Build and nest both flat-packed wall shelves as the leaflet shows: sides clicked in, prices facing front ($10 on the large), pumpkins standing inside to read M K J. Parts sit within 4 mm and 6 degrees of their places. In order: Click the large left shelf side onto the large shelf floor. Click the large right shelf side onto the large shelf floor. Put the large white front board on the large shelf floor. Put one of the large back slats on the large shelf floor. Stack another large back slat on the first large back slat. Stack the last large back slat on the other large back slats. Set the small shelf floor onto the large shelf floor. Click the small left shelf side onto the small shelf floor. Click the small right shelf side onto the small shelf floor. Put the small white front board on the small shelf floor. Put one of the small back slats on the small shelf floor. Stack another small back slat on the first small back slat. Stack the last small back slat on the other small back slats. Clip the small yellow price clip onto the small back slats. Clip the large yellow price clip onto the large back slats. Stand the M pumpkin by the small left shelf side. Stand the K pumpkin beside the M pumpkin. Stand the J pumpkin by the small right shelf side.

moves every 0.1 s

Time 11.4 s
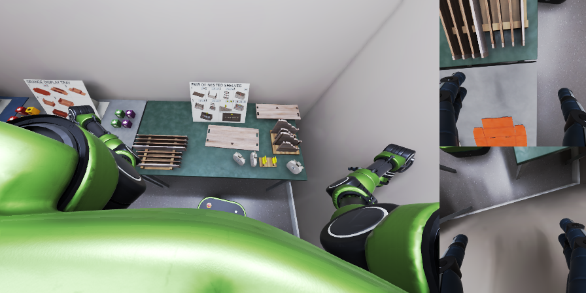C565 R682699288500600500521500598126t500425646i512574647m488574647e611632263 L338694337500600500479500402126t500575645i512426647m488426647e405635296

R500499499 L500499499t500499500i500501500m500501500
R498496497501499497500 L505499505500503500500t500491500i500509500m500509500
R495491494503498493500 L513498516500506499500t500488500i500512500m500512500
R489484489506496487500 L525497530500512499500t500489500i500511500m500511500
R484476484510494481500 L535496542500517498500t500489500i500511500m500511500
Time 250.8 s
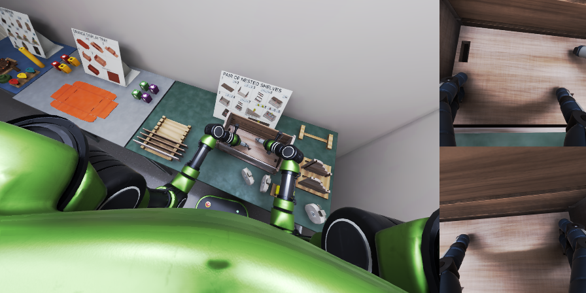C565 R572697343516586549590508457126t500428646i512571647m488573646e554655225 L525697349528589537587493452126t500572646i512429646m488425645e451655262

R500525498 L498525499500500501500m500489495
R500521498m500510495 L499521499
R500517498m500510496 L499517500m500490496
R500514498m500509496 L499514500m500491496
R500509498 L499510500m500492496
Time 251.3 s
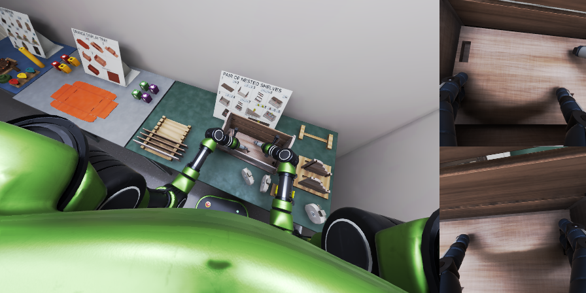C565 R571706343516586549590508457126t500428646i512571647m488574645e554655225 L525706348527589536587493452126t500572646i512430647m488425646e451655261

Rm500508497 Lm500492496
Rm500507497 Lm500493497
hold
Rm500506498 Li500499500m500494497
hold
R500501499499500499500m500505498 L500500500500499502500m500495498
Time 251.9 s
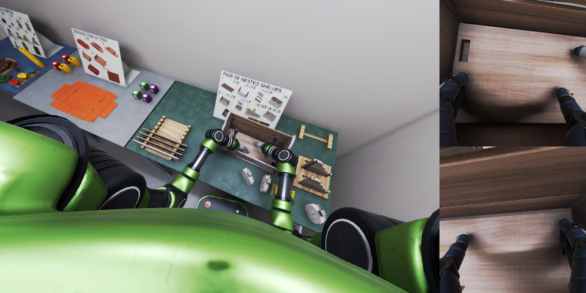C565 R571707343516586549590507457126t500428646i512571647m488574646e554655225 L525707349527589537587493452126t500572646i512430647m488426646e451655261

R499503501498502496500 L501502500502497505500
R499504502496503494500m500504498 L503503501503496508500m500496498
R499504503495504493500 L504501501502495510500i500498499
R499501503494505493500m500503499 L503498502501495511500m500497498
R499500503493505493500m500501500 L503497502500495513500m500497499
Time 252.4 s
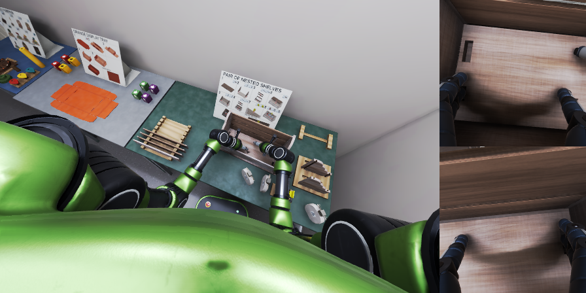C565 R572708344524587544588499453126t500426645i512571647m488576645e555655227 L525707350517590540590503456126t500574645i512429646m488425645e452655263

R500499504491505493500m500499500 L502497503499495514500m500499500
R501499504490505493500m500498501 L503498503499496513500i500501500m500503501
R502499504490505493500m500496502 L502499504499496512500t500497501m500505502
R502500504490505493500t500504501m500496501 L502500503500497509500t500495501
R502501503491505493500t500505502m500497501 Lt500495502m500503501
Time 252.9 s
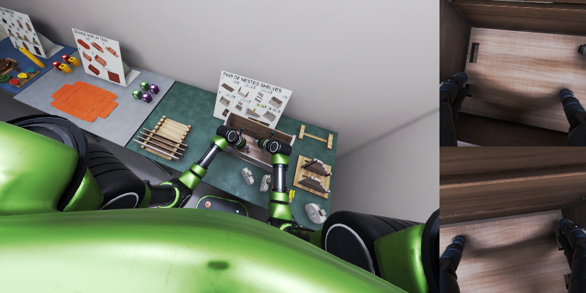C565 R572706346532589533585488449126t500424644i512571647m488572646e557656233 L526705350503592539590514460126t500575644i512430646m488428646e456655268

R502502502493504494500t500506502 Lt500494502
Rt500507503 Lt500493503
Rt500508503
Rt500509503 Lt500492503
Rt500510504
R502505500t500510504 Lt500492503
R502499499500500498500t500511504 L498498501501500500500t500491503
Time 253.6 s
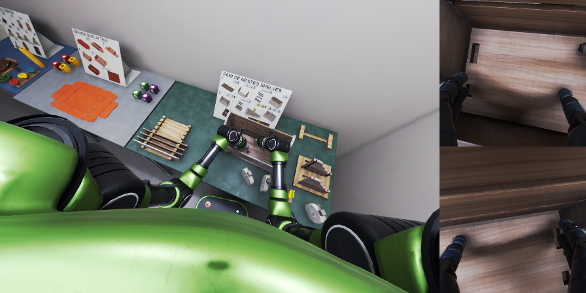C565 R572705346534589530584485448126t500425644i512571647m488571647e557656235 L526705350503592539591514460126t500574644i512430646m488429647e457655268

R502492498503499500500t500511504 L498490500502501497500
R501489497503499500500t500510504 L498488499502501496500t500492503
R500490497503499500500t500504502 L499489498t500500501
Rt500496499 Lt500505498
R499497498t500493497 Lt500506498
